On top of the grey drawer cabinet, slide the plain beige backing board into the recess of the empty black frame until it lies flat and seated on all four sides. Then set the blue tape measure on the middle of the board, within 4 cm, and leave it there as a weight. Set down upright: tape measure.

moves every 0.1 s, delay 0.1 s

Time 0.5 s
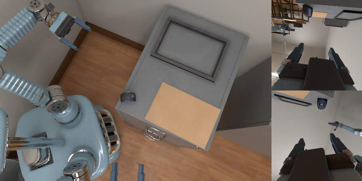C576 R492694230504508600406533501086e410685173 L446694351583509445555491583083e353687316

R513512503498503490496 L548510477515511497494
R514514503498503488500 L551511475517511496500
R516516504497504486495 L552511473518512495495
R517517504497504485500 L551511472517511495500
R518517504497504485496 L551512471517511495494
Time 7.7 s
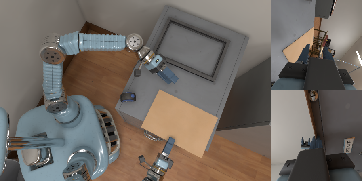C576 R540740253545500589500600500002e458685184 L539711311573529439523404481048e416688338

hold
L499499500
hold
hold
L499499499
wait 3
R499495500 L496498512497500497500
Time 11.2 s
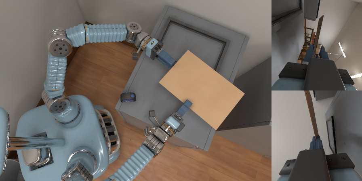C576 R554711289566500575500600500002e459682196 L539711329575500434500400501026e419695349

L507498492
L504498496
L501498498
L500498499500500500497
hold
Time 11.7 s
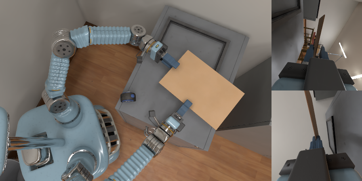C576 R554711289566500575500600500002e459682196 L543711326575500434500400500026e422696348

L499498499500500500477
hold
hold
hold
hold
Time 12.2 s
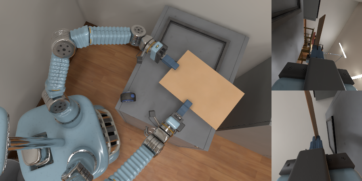C576 R554711289566500575500600500002e459682196 L543711326575500434500400500002e422696348

hold
R499498500500500500526
hold
hold
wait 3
R497499497500500500505
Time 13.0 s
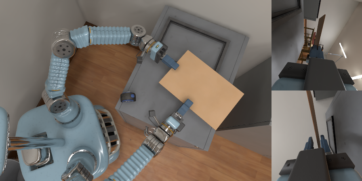C576 R554711289566500575500600500028e459682196 L543711326575501434501400500002e422696348

R493499492
R487498484500500500512 L499498503500499499500
R481496474500501500500 L498498509500498500500
R478494465500502500508 L497498520500497501500
R479491458500504500500 L495498532501495503500
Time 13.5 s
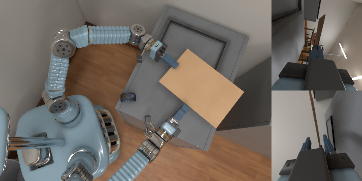C576 R549710282567500575500600500050e454681191 L543711328576501435501400500002e422696348

R483488455500506500504 L494499544502492503500
R486485453500507500500 L493499553502491504500
R488484451500508500505 L492500559501490505500
R489484451500508500500 L492500559501490505500
R489484451500509500504 L492502556502490505500
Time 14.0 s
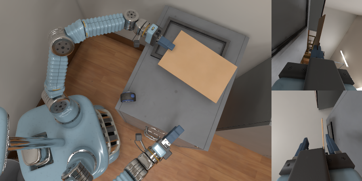C576 R541705259574500567500600500061e437682177 L540712352583510445510401498002e419696350

R488483451500509500500 L493506551502491505500
R488483451500509500505 L494509542501492505500
R488484451500508500500 L496511532500494504500
R489484451500508500504 L496510523500495504500
R490485454500508500500 L498507515500497503500
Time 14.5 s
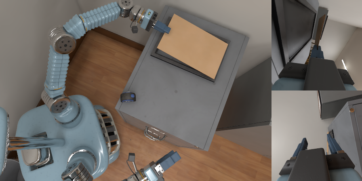C576 R536697235583500556500600500074e419687166 L537716374588519457519402497002e419698354

R491487462500507500500 L498503508
R493490472500505500500
R496493484
hold
hold
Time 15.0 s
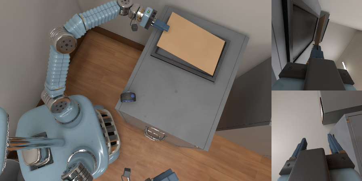C576 R533693221587500548500600500074e409693159 L536718377589521459522402497002e420699355

R499499500
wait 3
L501500499500499499500
L502503498
L502506498
L500507499500500499500
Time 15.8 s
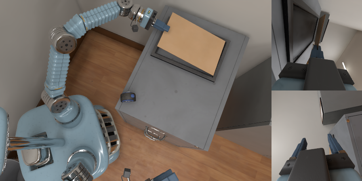C576 R533693221587500548500600500074e409693159 L537719376589521460521402497002e419699354

L500506501
L501503502
L502501503
L502500502501500499500
L501500501502501498500
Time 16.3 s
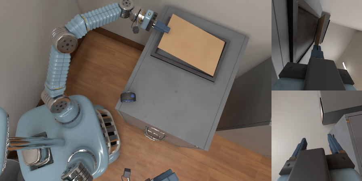C576 R533693221587500548500600500074e409693159 L538722377589521459521402497002e420700355

L500501500503501497500
L500502499503501497500
L501502498503501498500
L501500497
L501499497
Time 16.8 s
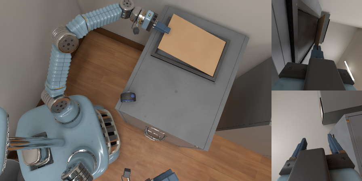C576 R533693221587500548500600500074e409693159 L539724377589520459518402492002e421701356

hold
L500498499
hold
hold
L499498500500500499538
hold
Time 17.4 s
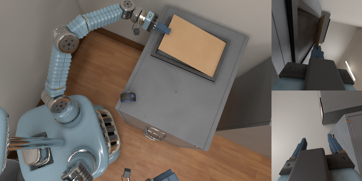C576 R533693221587500548500600500074e409693159 L539724376589520459518402491003e421701356

hold
hold
hold
hold
L500499499501500502500
L500501499502500505500
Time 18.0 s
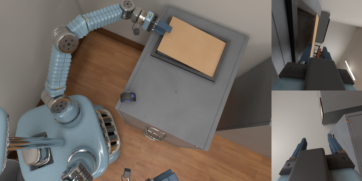C576 R533693221587500548500600500074e409693159 L539724377589521459518402491040e421701356

L501503499504500509500
L501507499506500514500
L501508499508500517500
L500508499509500518500
L499508499509500518500
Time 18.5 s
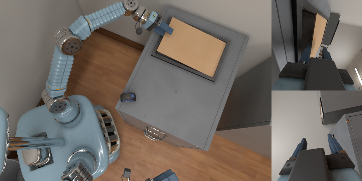C576 R533693221587500548500600500074e409693159 L540728376583541461537409483040e425701353

L499508499508500518500
L498506500507500516500
L497503502506499513500
L494500503504500508500
L492498502
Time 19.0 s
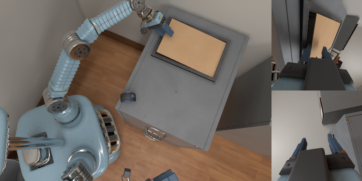C576 R533693221587500548500600500074e408693159 L539731377568566469560425472040e434703349

L490496504
L488493505
L486488506
L482480507
L483475507
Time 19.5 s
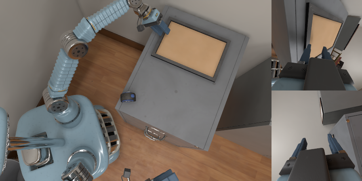C576 R533693221587500548500600500074e409693159 L532727379568567468560425472040e430701349

L486476506
L491483504
hold
hold
hold
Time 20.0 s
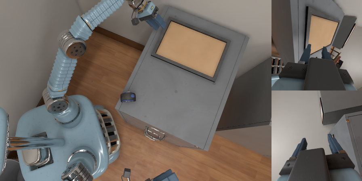C576 R533693221587500548500600500074e409693159 L529721381568567468561425472040e430701350

hold
L496497495502501500500
L491494489504502499504
L484490479508504498500
L478488470511506498507
L472487461515509498500
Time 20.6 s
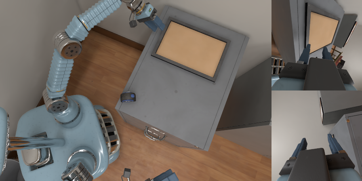C576 R533693221587500548500600500074e409693159 L526720378568567470559426467044e424696347

L469486456517510497503
L467487453518511497500
L467489452518511497504
L468492453518511497500
L469494453518511497504
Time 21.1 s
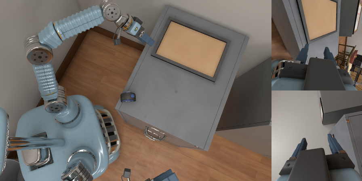C576 R533693221587500548500600500074e409693159 L511714357567571479548437439055e400683335

L470496454518511497500
L471498453518511497504
L472501453518511497500
L472503453517511497500
L473506453517511497500
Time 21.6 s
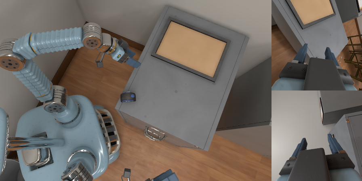C576 R533693221587500548500600500074e409693159 L497713334568572489531458415063e379681329

L474508453518511497503
L475510453518511497500
L476511454517511497500
L478512457515510497500e482505497
L482512464513509497500
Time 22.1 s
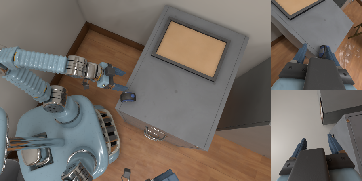C576 R533693221587500548500600500074e409693159 L485718311571570498512485402066e364684324

L487509474510506498500
L491506483506504499500
L496502491503502500500
L498500497
hold
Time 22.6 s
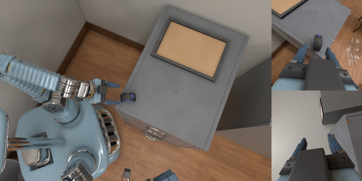C576 R533693221587500548500600500074e409692159 L479722299574568502502500400066e360685323

hold
L503502500
L507506500500500500496
L514513501
L520517501
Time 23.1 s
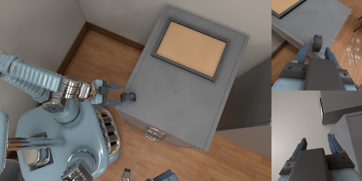C576 R533693221587500548500600500074e409692159 L482725298573568502502500400062e363684323

L524520501
L523520500500500500496
L519518500
L515514500
L510508501
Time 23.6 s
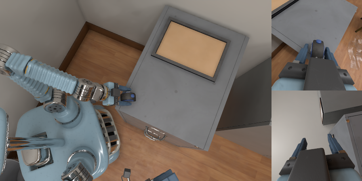C576 R533693221587500548500600500074e409692159 L492734299573568502502501400058e373681324

L505504501
hold
L500499500
hold
L500499500500500499460
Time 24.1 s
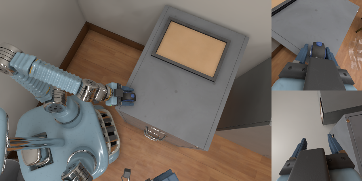C576 R533693221587500548500600500074e409692159 L494736299573568502502500400058e377680324

L499499500500500499460
L499499500499500500465
hold
hold
hold
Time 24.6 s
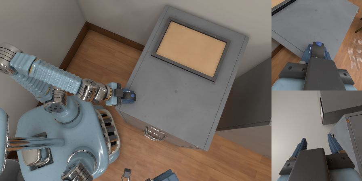C576 R533693221587500548500600500074e409692159 L494736299573568501502500400036e377680324

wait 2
L500493501
L502487502
L506478505500499500500
L511474510501498499500
L521477519500497499500
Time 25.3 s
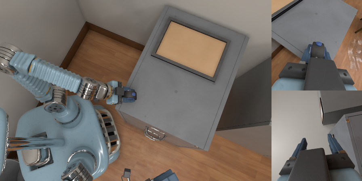C576 R533693221587500548500600500074e409692159 L496731300573568502503500400036e377680324

L531484528500496499500
L539493535500495500500
L542496536500495500500
L543498538500494499500
L543498538500494499500
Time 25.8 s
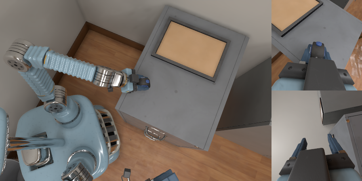C576 R533693221587500548500600500074e409692159 L512726314572569507510500400036e390680328

L543499539500494499500
L543499538500495499500
L543498538501495499500
L544498538501495499500
L543498538500494499500
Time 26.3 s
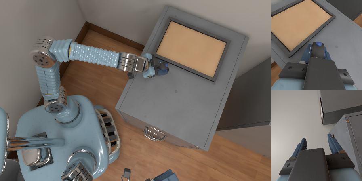C576 R533693221588500548500600500074e408692159 L534727333572569514519500402036e410684333

L543499538500494499500
L544498539500494499500
L544498537501495499500
L542499536501495499500
L539501533501495499500
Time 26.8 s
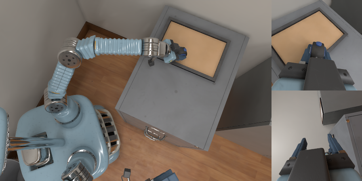C576 R533693221588500548500600500074e408693159 L558728354570569521529500404036e437697337

L533505529500496499500
L527509523500497499500
L518511516
L510510508
L504506504
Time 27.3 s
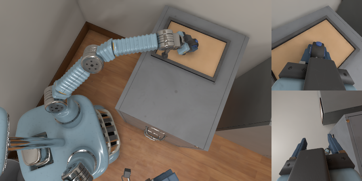C576 R533693221587500548500600500074e408693159 L570733364569568524533500406036e452710336

L501503501500499499500
hold
L499499499
hold
hold
L499500500500501500526
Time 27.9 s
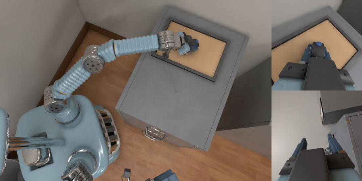C576 R533693221587500548500600500074e408693159 L570734364569568525534500406036e452710336

hold
hold
hold
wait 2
L497496499
L493493498
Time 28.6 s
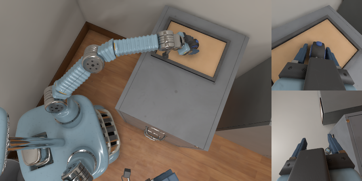C576 R533693221587500548500600500074e408693159 L570734364569568524533500406062e452710337

L487486495
L479479493
L470473490500500500503
L462471487
L456472484499500500504e456470502
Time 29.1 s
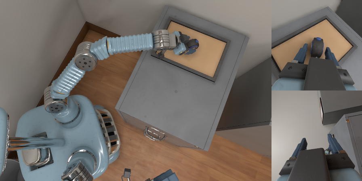C576 R533693221587500548500600500074e408693159 L563728362570568525533500406065e444702337

L451474483
L449476483500500501505
L450478483
L458482485
L469487490
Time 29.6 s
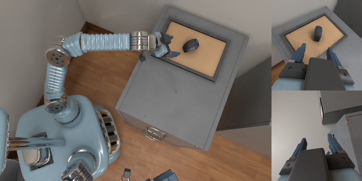C576 R533693221587500549500600500074e409693159 L540716354570567525533500406074e420688336

L482492495
L491496498
hold
hold
L500498500
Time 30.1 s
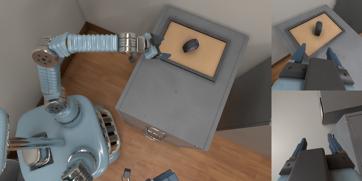C576 R533693221587500548500600500074e409693159 L531713351569568524533500406074e412685334

hold
hold
hold
hold
hold
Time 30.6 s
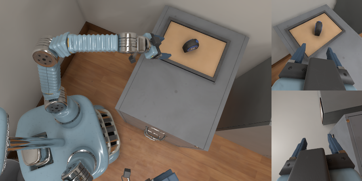C576 R533693221587500548500600500074e409693159 L532712351569568524533500406074e412685334

hold
hold
hold
hold
hold
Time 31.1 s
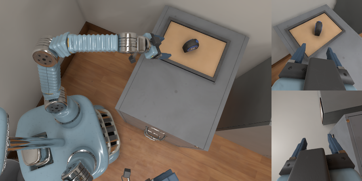C576 R533693221587500548500600500074e409693159 L532712351569568524533500406074e412685334

done
